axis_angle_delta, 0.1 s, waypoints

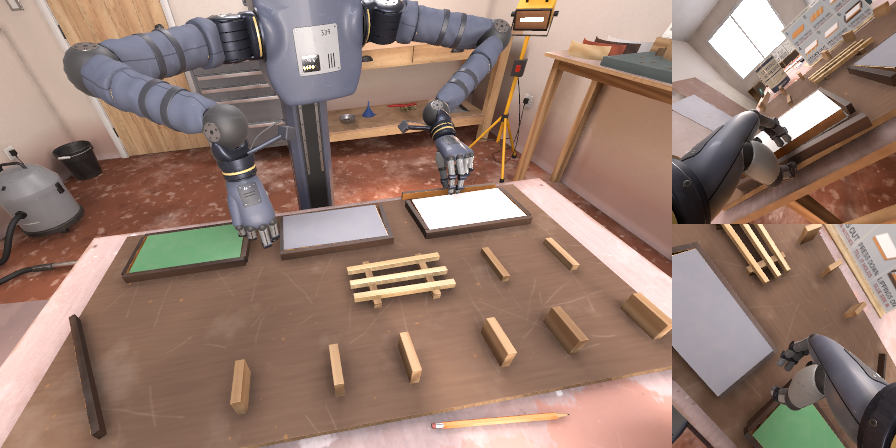R 499 -274 79, -43 -4 -90, 90 9 -43, 31, tips 15 24 125, 24 70 125, 6 70 125, -10 40 66, -21 39 59. L 486 211 36, 41 -10 -90, -88 20 -43, 32, tips 14 -24 124, 24 -70 125, 7 -70 125, -10 -40 66, -22 -39 59. Base. Camera 1025 -285 482, -74 24 -63, 36 93 -6

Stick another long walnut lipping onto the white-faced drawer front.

right position: 0.0 0.0 0.0; rotation: -0.02 -0.39 -0.92 0.6; gripper: 3.0; thumb: 0.0 0.0 0.0; index: 0.0 0.0 0.1; middle: 0.1 -0.1 0.0; ring: 0.0 0.0 0.0; little: 0.0 0.0 0.0
left position: 2.3 -0.3 0.0; gripper: 3.2; thumb: 0.1 -0.1 0.0; index: 0.0 0.0 0.0; middle: 0.0 0.0 0.0; ring: 0.0 0.0 0.0; little: 0.0 0.0 -0.1
base: 0.0 0.0 0.0
